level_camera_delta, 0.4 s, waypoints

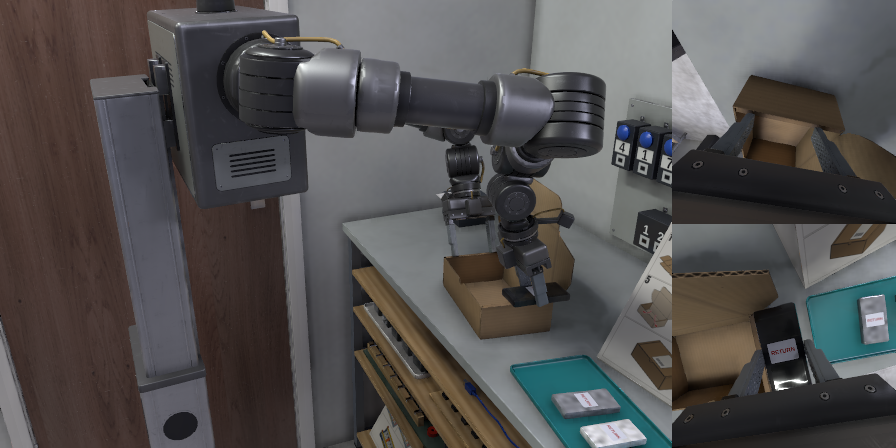R 355 579 1024, 29 96 5, 18 0 -98, 55. L 299 615 1293, 8 88 -47, 99 0 16, 80. Base. Camera 707, -1 39 92, 100 4 0

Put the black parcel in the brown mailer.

R479502607500502500497 L500506500501500500501 B500500500
